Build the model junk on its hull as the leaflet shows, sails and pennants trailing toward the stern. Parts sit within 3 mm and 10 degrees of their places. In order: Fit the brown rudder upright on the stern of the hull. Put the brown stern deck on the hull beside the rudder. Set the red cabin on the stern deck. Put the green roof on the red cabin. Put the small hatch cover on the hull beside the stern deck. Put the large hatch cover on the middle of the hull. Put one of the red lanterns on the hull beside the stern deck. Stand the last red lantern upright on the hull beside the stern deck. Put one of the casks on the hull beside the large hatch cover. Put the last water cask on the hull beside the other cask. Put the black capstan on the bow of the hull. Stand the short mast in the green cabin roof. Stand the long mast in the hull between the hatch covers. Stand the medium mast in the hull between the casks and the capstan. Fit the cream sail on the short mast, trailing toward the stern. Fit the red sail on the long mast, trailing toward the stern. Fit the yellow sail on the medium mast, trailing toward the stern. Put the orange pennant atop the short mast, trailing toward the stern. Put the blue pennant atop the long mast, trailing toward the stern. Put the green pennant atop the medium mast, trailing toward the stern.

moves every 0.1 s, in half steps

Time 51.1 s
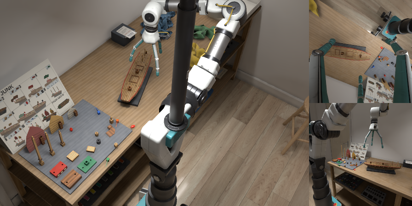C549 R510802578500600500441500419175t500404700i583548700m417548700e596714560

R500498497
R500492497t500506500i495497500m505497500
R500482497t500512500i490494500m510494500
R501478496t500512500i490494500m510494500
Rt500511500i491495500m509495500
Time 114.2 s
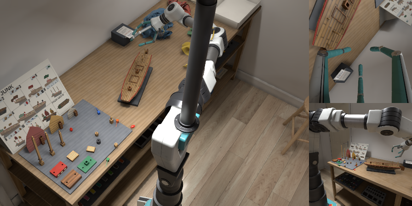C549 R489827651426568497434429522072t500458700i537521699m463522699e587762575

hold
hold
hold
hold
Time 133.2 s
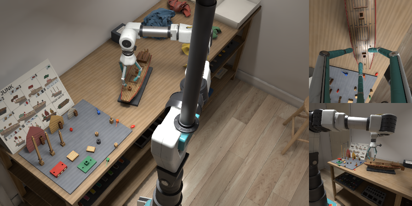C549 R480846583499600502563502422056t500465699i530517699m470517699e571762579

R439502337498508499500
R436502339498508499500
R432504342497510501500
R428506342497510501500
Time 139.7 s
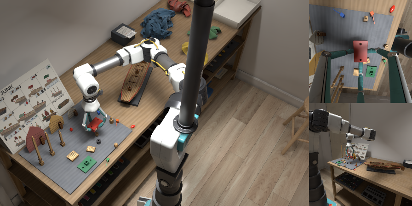C549 R444850515499600500551500414046t500470699i526516700m476514699e514775570

R595466636501492498500e648460557
R589466637501492498500
R585466642501490498500
R581468645501490498500
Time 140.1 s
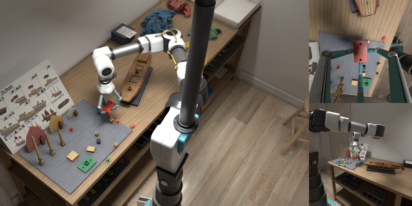C549 R459845539499600500555500417046t500470699i526516700m476514699e539769579

R580470646501492498500
R577472649501492498500
R574474650501492498500
R569476652500492500500
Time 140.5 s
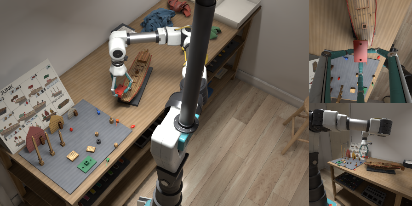C549 R472841564500600499560500420046t500470699i526516700m476514699e560764580

R565478654502492501500
R561480657502492501500
R559480658503492499500
R557480657503492499500
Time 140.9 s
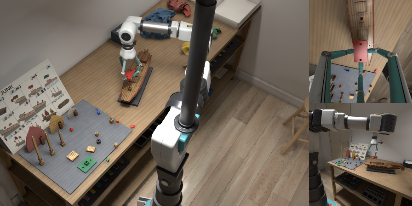C549 R483838591500600499563500423046t500470699i526516700m476514699e571761579

R557482657503490499500e514488498
R557482657502490501500
R554482653502492501500
R551482647502492501500
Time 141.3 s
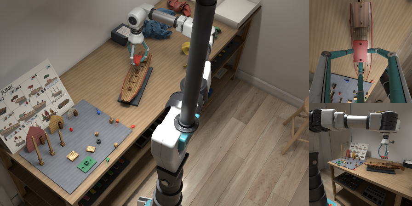C549 R492835618500600499567499426046t500470699i526516700m476514699e573760579

R548484639503492499500
R545492624503492499500
R533512589
R520532553
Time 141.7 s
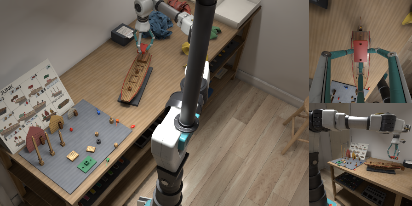C549 R500834640500600498570499429046t500470699i526516700m476514699e566760580

R510530521
hold
R499502497i492494498m504498500
hold
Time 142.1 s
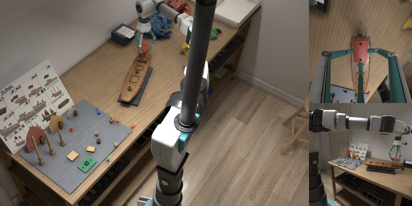C549 R501839644500600499571500429046t500470699i526516700m476514699e565762580

hold
hold
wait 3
R501494494
hold
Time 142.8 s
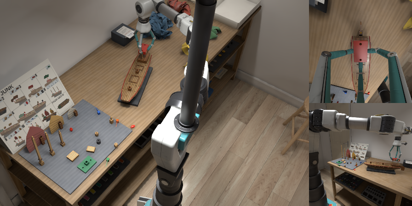C549 R501839644500600500571500429046t500470699i526516700m476515700e565762580

hold
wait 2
R502498496
R503502495502502501500
R503504495
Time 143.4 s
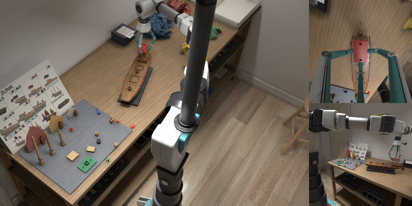C549 R501839643500600500570500429046t500470699i526516700m476515700e565762580

R503508495
R503510495
R500512496501500498500
R500510496
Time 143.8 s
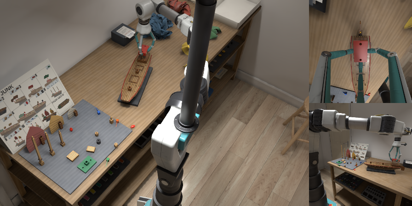C549 R501841643500600500570500429046t500470699i526516700m476515700e566762580

R500506496
hold
R502500496i494493498m502498499
hold
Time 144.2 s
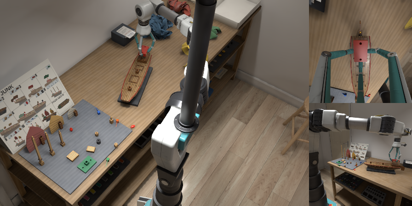C549 R501842643501600501570500429045t500470699i526516700m477514700e566762580

hold
hold
R500514496
R501530494
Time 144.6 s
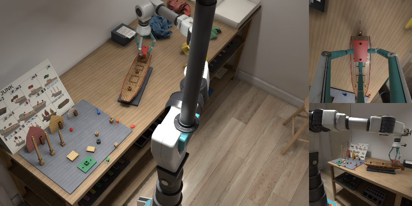C549 R501844643500600501570500429045t500470699i526516700m477514699e566763580

R501538494
R502534496
hold
R502508496
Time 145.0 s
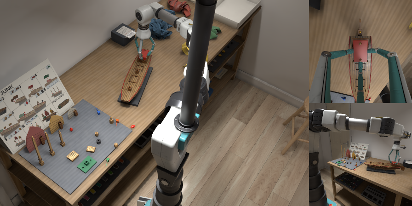C549 R501849643501600501570500429045t500470699i526515700m477514699e565765580

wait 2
R500496496
hold
Rt500503499i497497499m501500500
Rt500499500i499500500m499500500
Ri501500500
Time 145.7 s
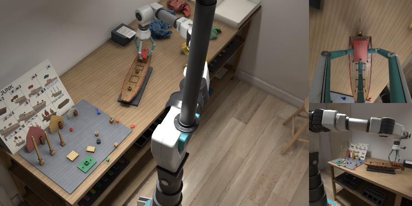C549 R501850643501600501570500429047t500468699i526516700m476514699e565765580

Rt500499500i501501500m498501500
Rt500498500i502501500
Rt500497500i503501500m497502500
Rm497502500
Rt500499500m496502500
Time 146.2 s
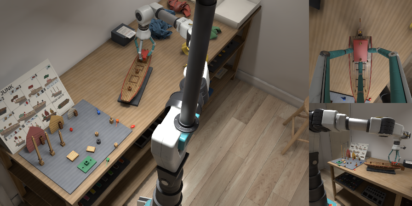C549 R501849643501600501570500429054t500465699i530517700m473516699e565765580

Rm497502500
hold
hold
R502472496
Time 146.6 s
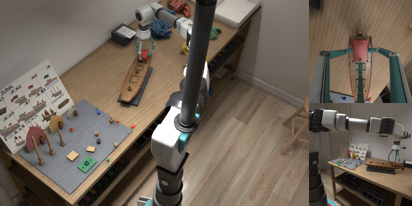C549 R501849643501600501570500429056t500465699i530518700m470517699e565765580

R500448491
R491434469499498502500
R481440436
R467460402
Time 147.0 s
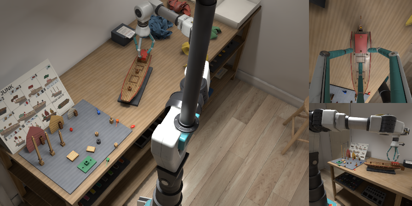C549 R500841639500600500571500429056t500465699i530518700m470517699e568762580

R457480377500498500500t500502500i497498500m502499500
R451494358500496500500t500508500i492495500m507496500e521492497
R447500349t500512500i489494500m510494500
R445500344498496499500t500501500i498499499m501499500
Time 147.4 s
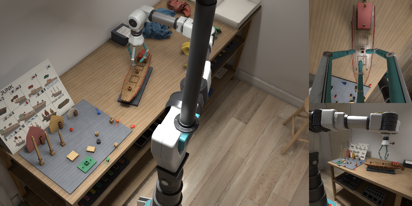C549 R490839614500600502572501430037t500475699i521512700m478513699e573760579

R444500341497496501500t500505499i493496498m507496498
R444502341497494501500t500502500i498498500m502499500
R446504342m503498501
R445506344498496499500i499500500m500500501
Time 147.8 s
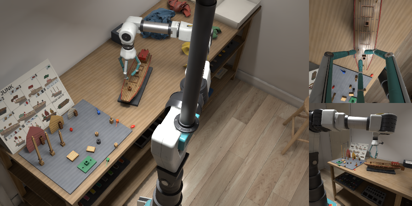C549 R482840591500600501574501432032t500477699i519511699m480512699e570761579

R445506344498496499500t500505499i493496498m507496498e443512507
R443508343498496499500t500501500i499500500m502499500e434514507
R445510344497496501500t500504499i495497499m506497499e424514504
R445512344497496501500t500499501i504502501m497502501
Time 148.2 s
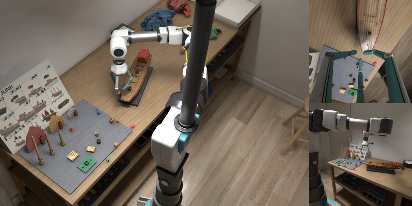C549 R471842562500600501575501434023t500480699i514508698m485509699e559764581

R447514345497496501500
R447518345498494499500
R445520344
R445522344500496500500e381530478
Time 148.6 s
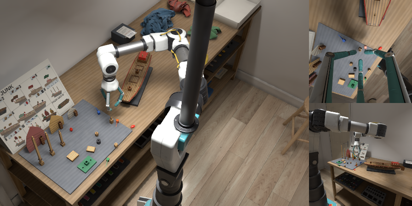C549 R463845539500600500577500436030t500478700i518510699m482511699e541769579

R445522344499496502500e377528469
R447524345499496502500
R446526347499496502500
R446526347499496502500
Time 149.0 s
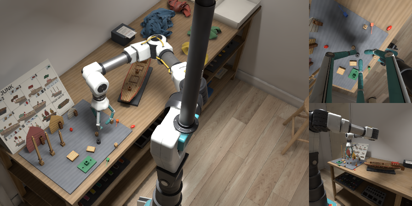C549 R452850510500600500578500438030t500478700i518510699m481511699e518774573

R446526347499496502500
R448526350500496500500
R451526358500496500500
R454524366499496502500
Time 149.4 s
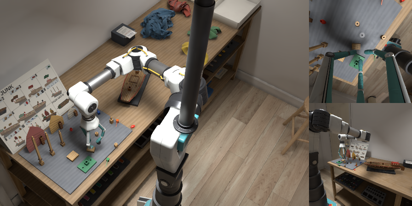C549 R443855485500600500580500440030t500478700i518510699m481511699e496780559

R457526377499496502500e417520417
R468534408
R481540441
R494532472
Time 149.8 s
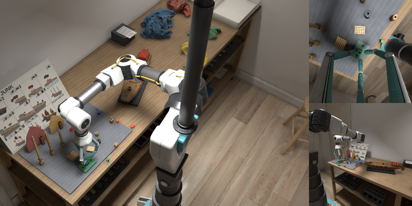C549 R437861471500600500581500441030t500478700i518510699m481511699e485784546

hold
hold
hold
hold
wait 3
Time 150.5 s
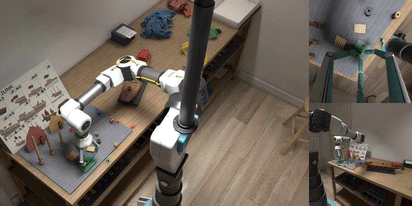C549 R437862470500600500581500441030t500478700i518510699m481511699e484785546

hold
R501500498
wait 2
R499516497
R496534498501498498500
R496544498
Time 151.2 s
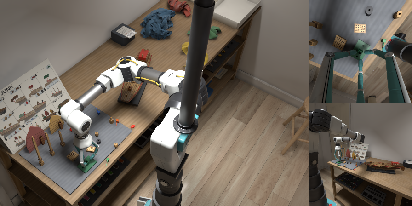C549 R437865470500600500581500441030t500478700i518510699m481511699e485786545

R497540496
R499526497
hold
hold
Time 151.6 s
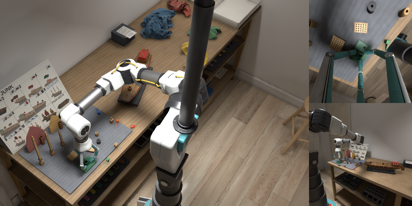C549 R437870470500600500581500442030t500478700i518510699m481511699e485789544

Rt500503500i498499500m502499500
Rt500505500i497498500m504498500
Rt500505500i497498500m504498500
Rt500505500i497498500m504498500
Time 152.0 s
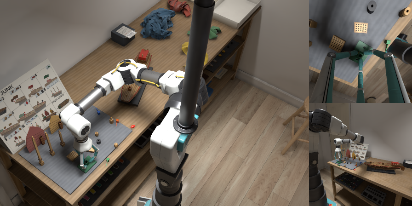C549 R437870470500600500581500442023t500482700i516509699m484509699e485789544

Rt500505500i497498500m504498500
Rt500505500i496498500m504497500
Rt500502499i497499499m503498499
Rt500504498i493496497m507496497
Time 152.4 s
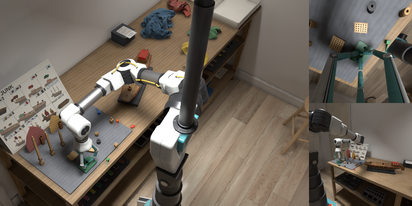C549 R437870470500600500581500442017t500487700i515508700m486508700e485789544

hold
Ri493497498m507498498
Ri493498498
hold
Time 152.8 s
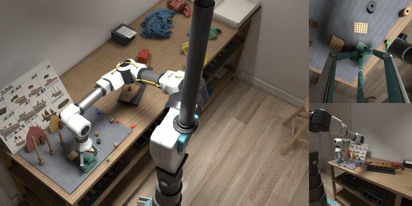C549 R437870470500600500581500442016t500488699i514507699m487507699e485789544

hold
R504474502
R507452513
R519442546500498500500
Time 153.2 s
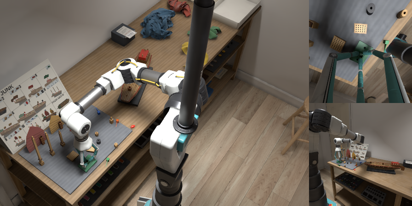C549 R437869471500600500581500442016t500488699i514507699m487507699e485787545

R533446582500496500500
R544454612500494500500
R550456626500492500500m508498497
R552456636500492500500
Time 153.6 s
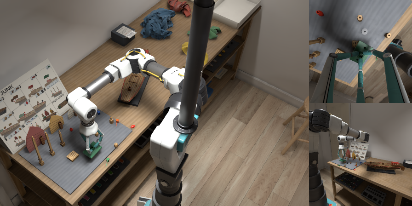C549 R443859488500600500583500444016t500488699i514507699m487507699e497781559

R555456643501492498500
R556458645501490498500
R558456646501490498500
R556456645502490501500e635456557
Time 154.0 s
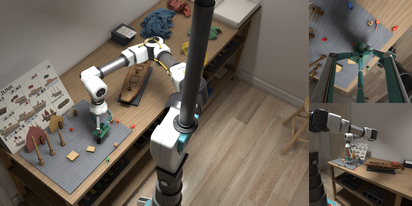C549 R452852513500600500586500449016t500488699i514507699m487508699e518775572

R558458646503492499500t500502500i492499498m507498498e635454548
R558460646503492499500e636458538
R558460646501492498500t500502499e632464527
R558462646501492498500m508499498e623466518
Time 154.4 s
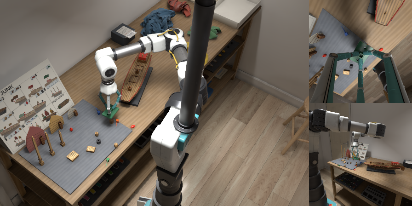C549 R462845538500600500588500453016t500488699i514508699m487508699e541768579

R557464648500490500500
R559468649500490500500
R558468651502490501500t500501500
R559470649503492499500
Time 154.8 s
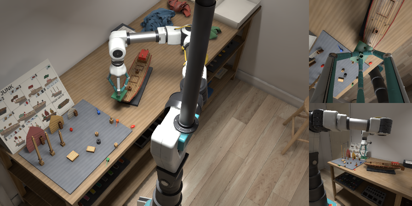C549 R472840564500600499591500458016t500488699i514508699m487508699e559763581

R559472649503492499500
R559474649501492498500
R559476649501492498500
R558476651502490501500
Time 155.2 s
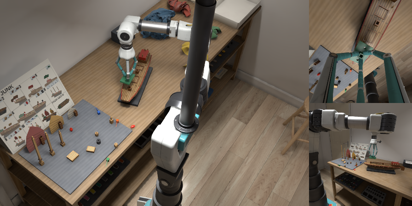C549 R482836590500600499593500463016t500488699i514508699m487508699e570761579

R560478652502490501500
R560480652502490501500
R559480649503492499500e500492500
R557480644503492499500e485492503
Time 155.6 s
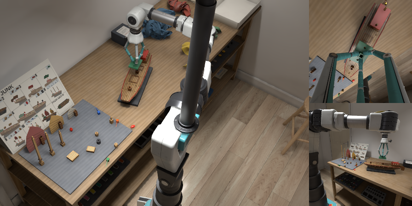C549 R492833616500600499595500468016t500488699i514508699m487508699e573759579

R554480637503492499500
R551484629502492501500
R548492617503492499500
R536512583
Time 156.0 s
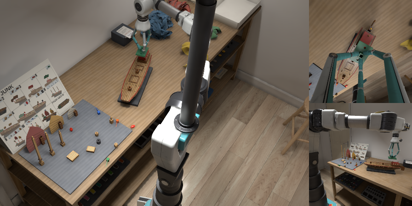C549 R500831639500600499596500472016t500488699i514508699m487508699e568759580

R520530548
R509530518
hold
R500502496502500501500
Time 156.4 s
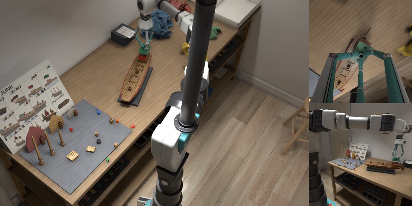C549 R503836646500600500596500473016t500488699i514508699m487508699e565760580

hold
R500496496
hold
hold
R497498496
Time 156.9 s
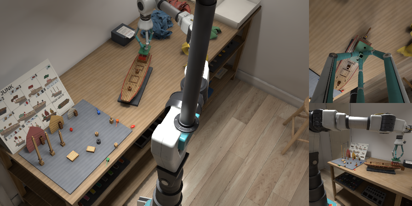C549 R503836646500600500596500473016t500488699i514508699m487508699e565760580

R495500497501502498500
R489500499500502496500
R489500499500502496500
hold
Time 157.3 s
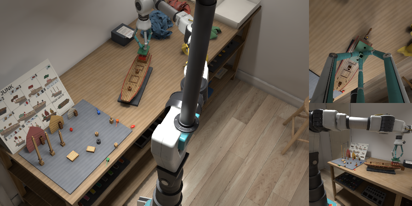C549 R501836646502600500596498472016t500488699i514508699m487508699e562760580

R499500497
R500504496
R500508496
R500510496
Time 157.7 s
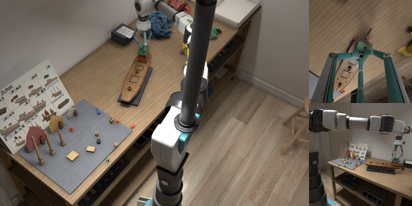C549 R501838646502600500596498472016t500488699i514508699m487508699e562761581

R502510496
R502510496
R502510496
R500512496m508498497
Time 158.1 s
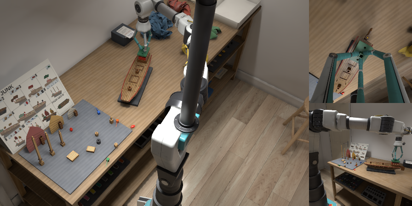C549 R501840646502600500596498472016t500488699i514508699m487508699e562761581

R500512496
R500512496
R500510496m507498498
R500506496
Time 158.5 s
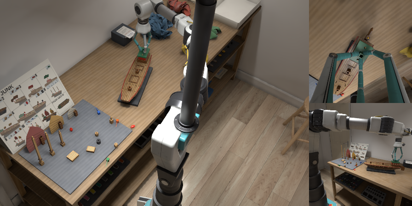C549 R501843646502600500596498472016t500488699i514508699m487508699e561762580

hold
Rt500501500i493498498m506498498
Ri494499498m505499499
hold
Ri493498498
Rt500500499i496499499m503499499
Rt500499500i500500501m500499500
Ri501500500m499500500
Rt500498501i501501500m498501500
Rt500497500i501501499m498502500
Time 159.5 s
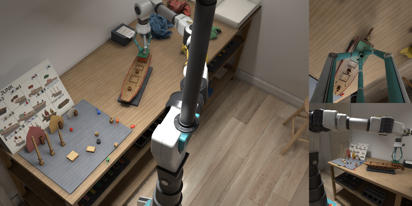C549 R501843646502600500596498472020t500486699i517509699m486509699e561763580

Rt500497500i502502500m497502500
Rt500497500m499501500
Rt500496500m499500500
Ri499500500
Rm499500500
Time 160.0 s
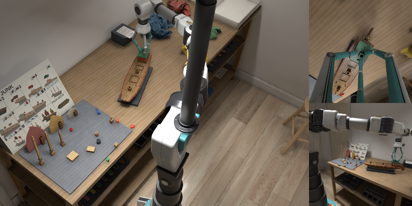C549 R501843646502600500596498472026t500481699i517510699m484510699e561763580

hold
hold
hold
hold
R503496495
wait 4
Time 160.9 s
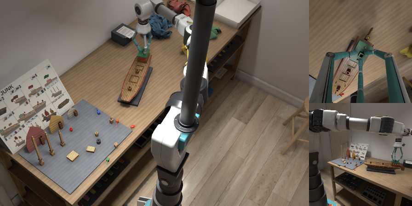C549 R501843646502600500596498472027t500481699i517510699m483510699e562762580

R500468496
R497446487
R482440455
R468458417
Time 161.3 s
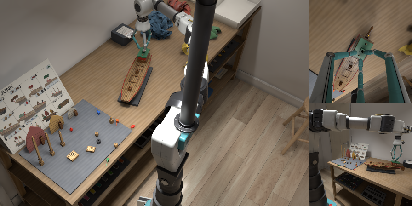C549 R500836643502600500596498472027t500481699i517510699m483510699e563761580

R454480383503498499500
R447496361t500496500i503501500m497501500
R440504348502496501500t500493500i506503500m494503500
R438508340e507502499
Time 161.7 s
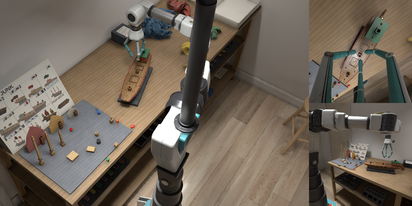C549 R490835620502600503596499474036t500475699i521512699m479512699e569760580

R437512338500496500500e497500501
R438512336t500499500
R438514336500496500500
R437516338
